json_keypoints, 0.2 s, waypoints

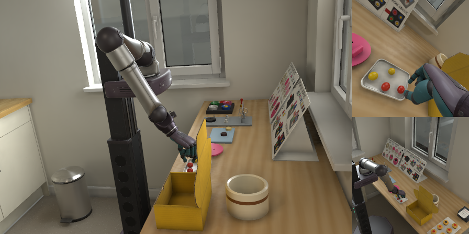R 313 -248 70, 0 0 -100, 100 -7 0, 10, tips 15 29 125, 15 64 125, 7 44 74, -10 41 66, -21 39 59. Base. Camera 692 -1523 719, -30 90 -32, 96 28 -10
{"arm": {"points": [313.0, -247.3, 189.5, 298.5, -246.5, 69.5, 328.0, -248.7, 69.6], "thumb": [14.9, 29.2, 124.5], "index": [15.2, 64.3, 125.4], "middle": [6.5, 43.5, 73.8], "ring": [-10.2, 40.7, 66.0], "little": [-21.3, 39.2, 59.2]}, "base": [0.0, 0.0, 0.000]}

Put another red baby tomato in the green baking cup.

{"arm": {"points": [313.2, -248.2, 155.5, 294.3, -246.4, 35.5, 332.2, -248.9, 35.5], "thumb": [14.9, 23.9, 124.5], "index": [15.2, 69.6, 125.4], "middle": [6.5, 43.6, 73.7], "little": [-21.9, 39.4, 58.7]}, "base": [0.0, -0.4, 0.000]}
